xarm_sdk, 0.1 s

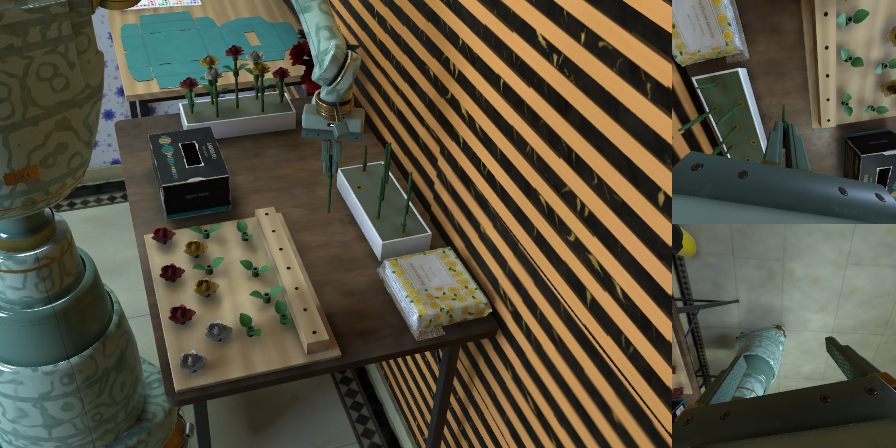R 368 -298 283, 0 0 -100, 0 -100 0, 110. L 311 524 188, -1 -1 -100, -62 -78 1, 6. Base. Camera 1339 -183 1040, -64 45 -62, 55 83 4
right.set_servo_cartesian([367.6, -298.1, 282.8, -180.0, 0.0, 0.1])
right.set_gripper_position(850)
left.set_servo_cartesian([311.4, 524.4, 188.1, 179.3, 0.2, -38.4])
left.set_gripper_position(46)
base.move(0.0, 0.0, 0.0)

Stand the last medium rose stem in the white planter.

right.set_servo_cartesian([367.8, -298.1, 282.8, -180.0, 0.0, 0.1])
left.set_servo_cartesian([289.4, 572.7, 187.2, 179.5, 0.8, -38.4])
left.set_gripper_position(0)
